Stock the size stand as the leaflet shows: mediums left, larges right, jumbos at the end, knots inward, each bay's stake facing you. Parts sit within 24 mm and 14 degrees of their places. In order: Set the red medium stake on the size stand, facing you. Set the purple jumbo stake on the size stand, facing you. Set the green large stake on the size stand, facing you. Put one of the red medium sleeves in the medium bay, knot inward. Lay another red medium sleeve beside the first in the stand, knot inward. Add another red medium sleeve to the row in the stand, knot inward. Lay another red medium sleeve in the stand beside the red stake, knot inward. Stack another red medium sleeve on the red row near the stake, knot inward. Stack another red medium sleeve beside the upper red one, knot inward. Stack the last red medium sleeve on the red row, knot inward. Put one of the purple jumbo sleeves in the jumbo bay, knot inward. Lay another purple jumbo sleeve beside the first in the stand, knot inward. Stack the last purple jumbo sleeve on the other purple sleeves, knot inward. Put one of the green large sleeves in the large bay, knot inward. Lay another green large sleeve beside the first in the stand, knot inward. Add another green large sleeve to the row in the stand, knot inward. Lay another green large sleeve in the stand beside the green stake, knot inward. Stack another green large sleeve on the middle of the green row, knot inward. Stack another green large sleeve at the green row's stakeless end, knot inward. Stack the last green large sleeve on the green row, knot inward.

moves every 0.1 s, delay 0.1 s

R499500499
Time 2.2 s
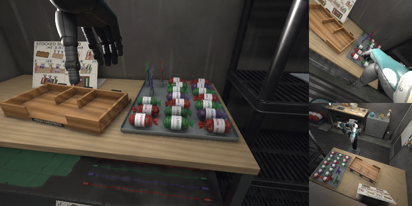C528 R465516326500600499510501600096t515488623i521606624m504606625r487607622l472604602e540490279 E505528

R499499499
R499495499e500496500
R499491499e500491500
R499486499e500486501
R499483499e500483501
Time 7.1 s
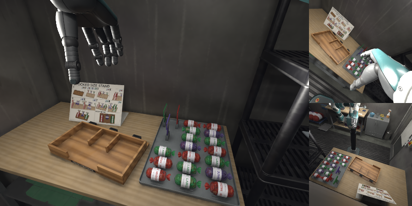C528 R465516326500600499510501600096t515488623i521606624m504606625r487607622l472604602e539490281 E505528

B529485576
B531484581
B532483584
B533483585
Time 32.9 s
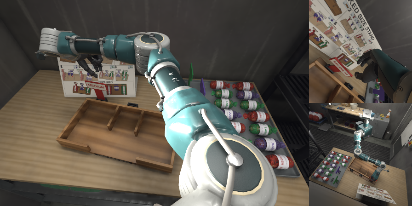C548 R436600396530595501501499600026t515526624i524567625m506567625r490540566l479539559e504553352 E445548

R567491498499476505500
R568496498498476504500
R569498499497476504500
R569499499497476504500
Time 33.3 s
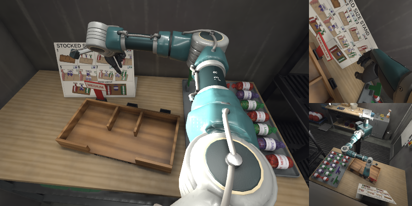C548 R463598396522597508467500595026t515526624i524567625m506567625r490540566l479539559e542553349 E445548

R571500499497476504500
R571500499497476504500
R571499500496476504500e566496453
R570499500496476504500e554498453
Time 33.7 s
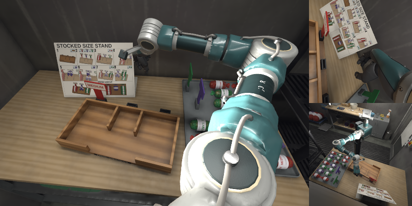C548 R490598396513599511438500578026t515526624i524567625m506567625r490540566l479539559e572551332 E445548

R569500501496475504500e543502456
R570501501496475503500e532504463
R569503501495475503500e521508473
R567506500495476502500e513510482
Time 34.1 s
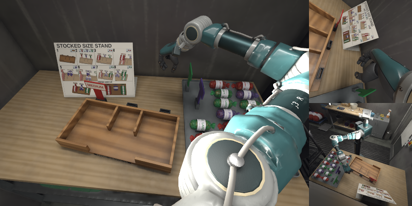C548 R518598397505600508415500553026t515526624i524567625m506567625r490540566l479539559e586552317 E445548

R566510500495476502500e506513490
R563515500495477501500
R557518500495478501500
R547520500496481500500
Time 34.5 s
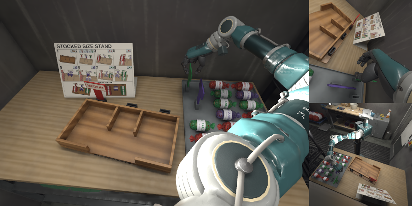C548 R544605398500600503403500524026t515526624i524567625m506567625r490540566l479539559e587557314 E445548

R536517500497485500500
R524514499498491500500
R513509499499495499500
R504505499
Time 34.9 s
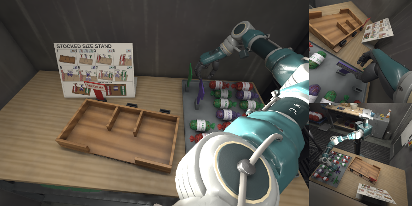C548 R555611398499600500400499510026t515526624i524567625m506567625r490540566l479539559e585558317 E445548

hold
hold
R499499499500500500500
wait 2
R499500498
hold
R499500497
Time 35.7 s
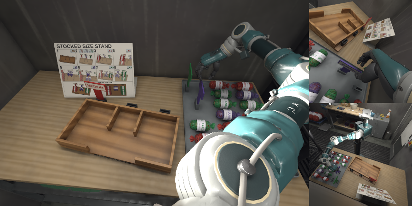C548 R556611398500600500400500509026t515526624i524567625m506567625r490540566l479539559e585558318 E445548

R496501492
R493504488500499500500
R493513488
R494521492
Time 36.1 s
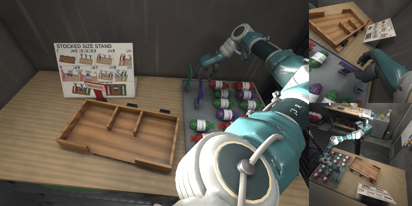C548 R554613395500600500400500508026t515526624i524567625m506567625r490540566l479539559e587558315 E445548

R497524496
R498522498
R499518499
R499513499t500504500i500496500m500496500
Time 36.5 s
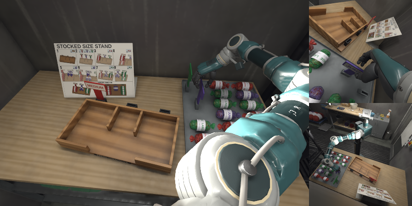C548 R553622394500600500400500508026t515526624i524567625m506567625r490540566l479539559e586560315 E445548

R500507499t500505500i500495500m500495500
Rt500505500i500495500m500495500
R499500498t500505500i500495500m500495500
Rt500504500i500495500m500495500
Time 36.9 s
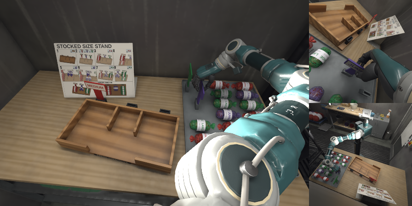C548 R553625394500600500400500508016t515531624i524562625m506562625r490540566l479539559e586560316 E445548

Rt500505500i500494500m500495500
Rt500505500i500494500m500495500
Rt500505500i500494500m500495500
Rt500501500m500495500
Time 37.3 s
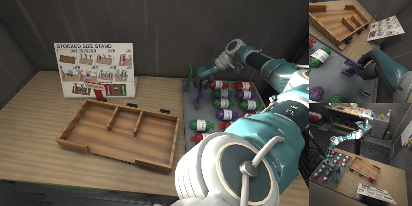C548 R553625394500600500400500508004t515536625i524555626m506556626r490540566l479539559e586560316 E445548

Rt500504499i499497499m500499499
Rt501513495i498495497m500496497r500500498l500501499
Rt502521492i497492496m500493496r500500497l501500497
Rt502523490i497489495m500491495r500500497l501500497
